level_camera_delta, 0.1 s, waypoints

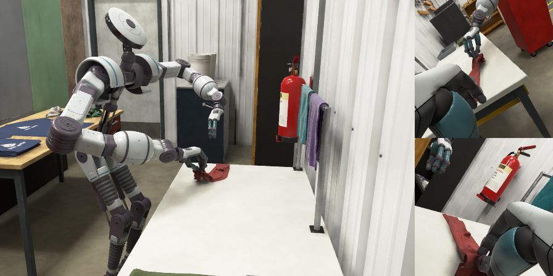R -38 630 1756, 38 87 31, 68 -49 55, 0, tips 21 52 151, 27 71 154, 6 66 152. L 36 579 2219, -3 98 -17, 13 17 98, 76, tips 21 -10 153, 30 -106 155, 6 -106 154. Base. Camera 1502, 0 26 97, 100 0 0

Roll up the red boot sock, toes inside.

R501502497503498496500t505525488i501479491m501494497 L500500500501500500501t500500500i500500500m500501500 B500500500
